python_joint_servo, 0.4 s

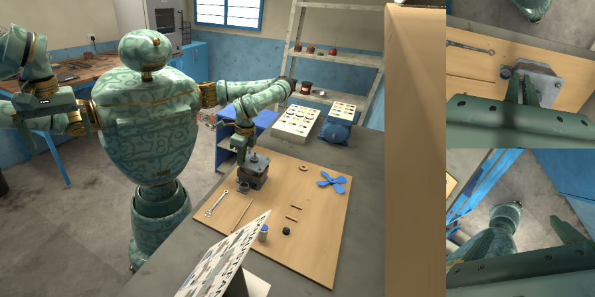R joints 154 64 -93 122 -105 148 -173, 318 -278 316, 0 0 -100, 0 -100 0, 110. L joints 119 60 -95 132 -114 111 -116, 390 233 117, 0 0 -100, -48 88 0, 9. Torso joints 238. Base. Camera 946 -193 633, -71 44 -56, 51 86 3
right.servo_j([2.689, 1.109, -1.618, 2.132, -1.830, 2.579, -3.011])
right.gripper.move(0.110)
left.servo_j([2.069, 1.044, -1.664, 2.301, -1.995, 1.940, -2.019])
left.gripper.move(0.009)
torso.move(0.238)
base.move(0.000, 0.000, 0.000)

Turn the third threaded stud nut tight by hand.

left.servo_j([2.068, 1.044, -1.665, 2.300, -1.996, 1.939, -2.019])
left.gripper.move(0.024)
